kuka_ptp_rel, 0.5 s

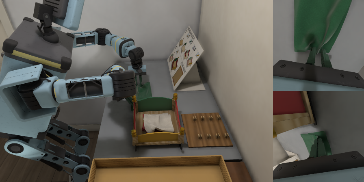R joints 126 15 -116 118 -124 81 34, 468 -58 793, 48 -11 -87, -85 19 -49, 2. L joints 110 33 -92 93 81 -83 -43, 539 162 779, 0 0 -100, -98 22 0, 18. Torso joints 357. Base. Camera 351 -964 1527, 12 81 -58, 98 -20 -7

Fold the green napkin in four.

R: GRIP(0.0)
L: PTP_REL {A1 -0.33, A2 1.15, A3 -0.06, A4 2.38, A5 -0.49, A6 0.02, A7 1.32}
L: GRIP(32.5)
